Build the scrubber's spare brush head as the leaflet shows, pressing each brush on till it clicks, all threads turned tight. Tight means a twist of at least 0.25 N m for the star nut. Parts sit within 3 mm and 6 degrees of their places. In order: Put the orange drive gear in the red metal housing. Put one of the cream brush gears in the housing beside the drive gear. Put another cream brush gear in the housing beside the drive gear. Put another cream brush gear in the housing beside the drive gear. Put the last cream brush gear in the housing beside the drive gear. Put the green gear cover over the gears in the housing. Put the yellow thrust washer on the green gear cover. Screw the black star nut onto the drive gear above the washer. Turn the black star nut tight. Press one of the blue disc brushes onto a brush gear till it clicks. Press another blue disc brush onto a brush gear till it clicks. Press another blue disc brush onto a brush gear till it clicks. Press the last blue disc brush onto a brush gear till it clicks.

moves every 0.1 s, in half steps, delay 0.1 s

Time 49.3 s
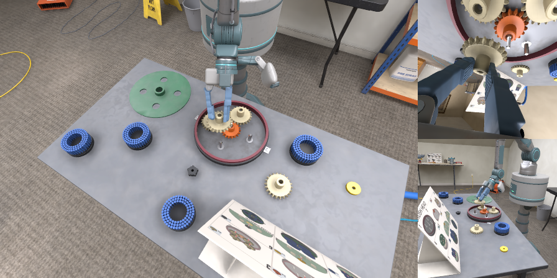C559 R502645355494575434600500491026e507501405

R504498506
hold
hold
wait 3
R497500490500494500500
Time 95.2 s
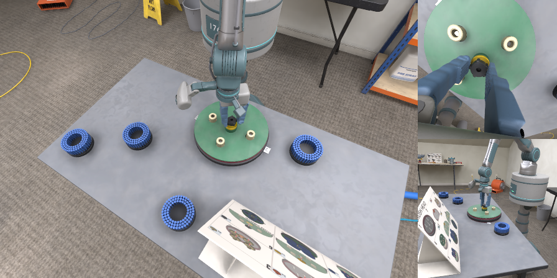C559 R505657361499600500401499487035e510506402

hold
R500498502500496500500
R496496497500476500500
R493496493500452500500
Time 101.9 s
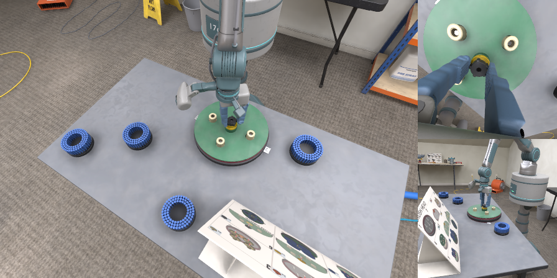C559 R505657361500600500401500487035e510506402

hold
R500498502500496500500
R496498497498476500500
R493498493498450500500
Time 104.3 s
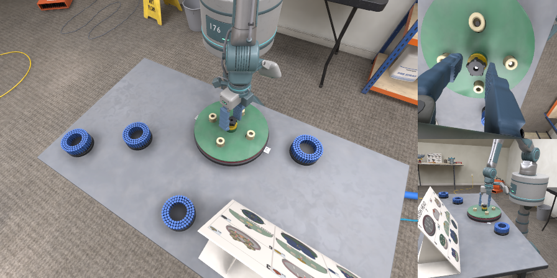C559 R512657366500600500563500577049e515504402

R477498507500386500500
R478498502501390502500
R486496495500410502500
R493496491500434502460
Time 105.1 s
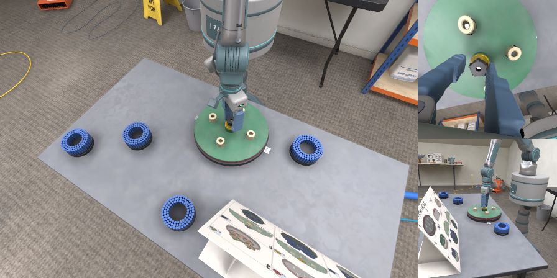C559 R507657365500600501456500590035e511504402

hold
R500498500498510499500
R505498503497548501500
R512498503497590501500
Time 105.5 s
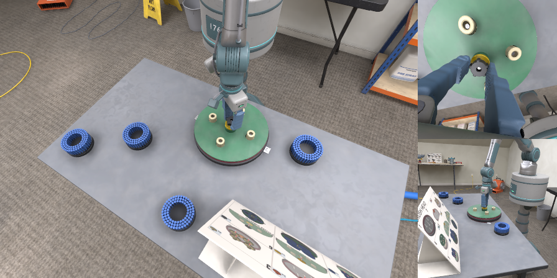C559 R507657365500600501458499591035e511504402

R515498501498612499500
R516498500498614500500
R514498497498614500500
R513498494498614499500
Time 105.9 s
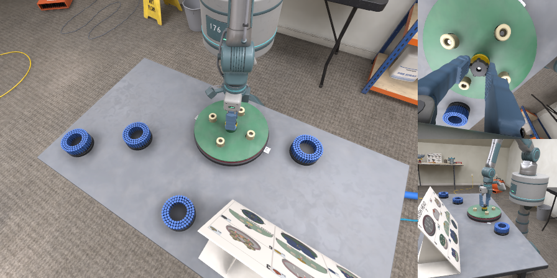C559 R511657365500600501539499592035e514504402

R511498491497614499500
R509498489497614500500
R507498488497614500500
R504498486497614501500
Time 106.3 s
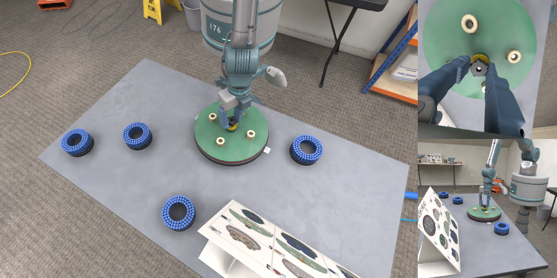C559 R513657363500600501591500542035e515505402

R501498488498614500500
R498496488498614500500
R494496489498614500500
R492496491498614501500
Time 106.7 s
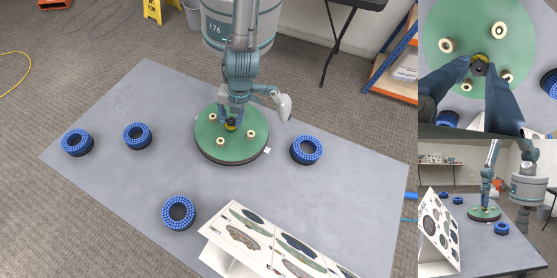C559 R512657359500600500587500451035e515506401

R490496492498614501500
R489496495499614501500
R488496497499614502500
R485496499500614500500
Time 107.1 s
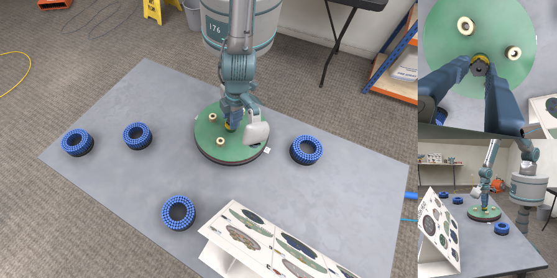C559 R510657357500600500523500403035e513507401

R486496502500614500500
R486496505500616500500
R488496510500616500500
R490498510500614500500
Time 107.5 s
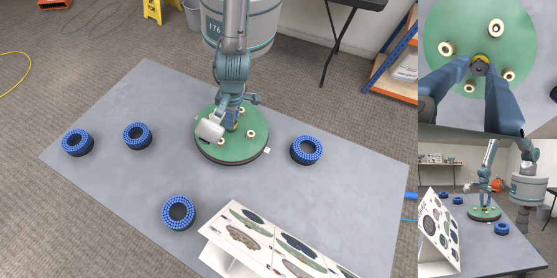C559 R507657358500600500452500412035e511507401

R493498514500614500500
R495498514500608500500
R498498508500568500500
R500498502500526500500
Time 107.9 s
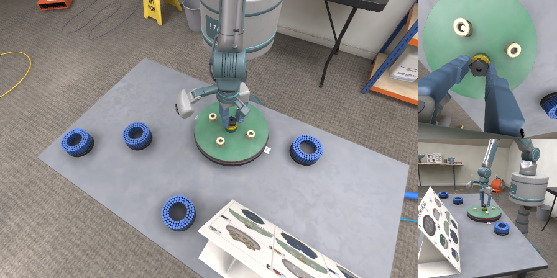C559 R505657361500600500402500482035e510506401

hold
hold
R500498498500498500514
hold
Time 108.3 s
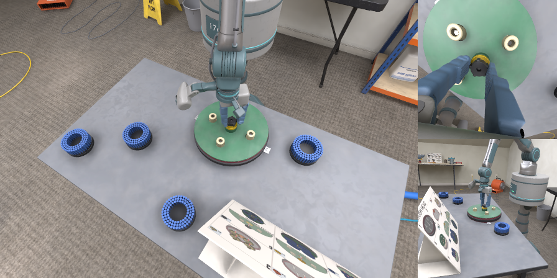C559 R505657361500600500401500487035e510506401

hold
R502496502500500500500
R500496502500496500500
R496496499500476500500
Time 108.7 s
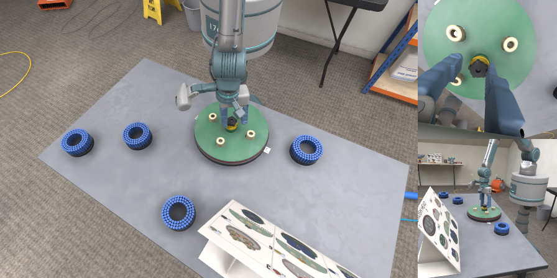C559 R505657360500600500401500487049e510506401

R493496495500452500500
R498498489500422500500
R507498485500398500500
R514498485498388499500
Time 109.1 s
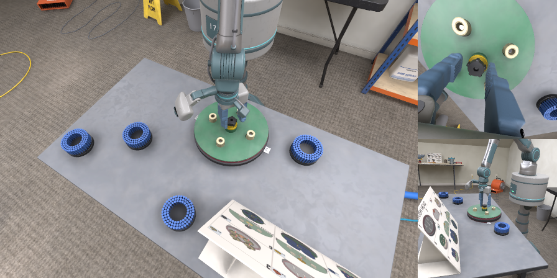C559 R504657358500600500416500446049e510507401

R519496489498386499500
R521496493500386500500
R521496498498386501500
R521498502498386501500
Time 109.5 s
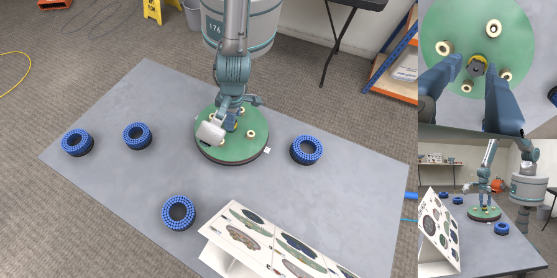C559 R508657356500600500473500404049e512508400

R520496507500386500500
R519496511500386500500
R518498515500386500500
R514498519500386500500
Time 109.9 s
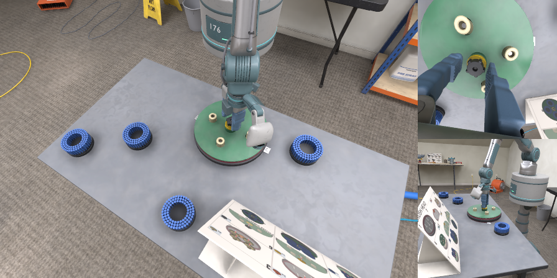C559 R513657357499600500562500422049e516507401

R511498520500386500500
R506498524502388499500
R501498525502388499500
R496496525500386500500
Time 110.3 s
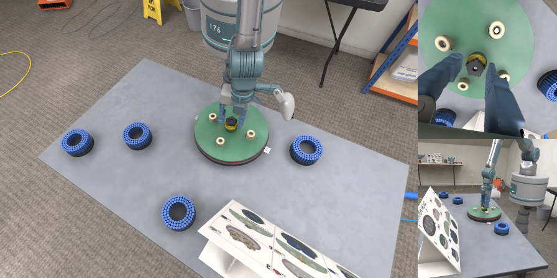C559 R515657360500600500599500483049e517506401

R493496524500386500500
R488498522500386500500
R484498519502386501500
R482498516502386501500
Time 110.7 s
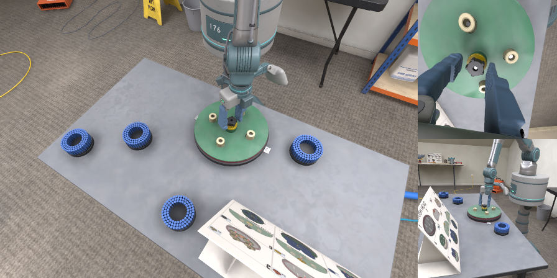C559 R513657365500600499571500570049e515504402

R480498511501386502500
R479498507501386502500
R478496502501390502500
R484496497500410500500
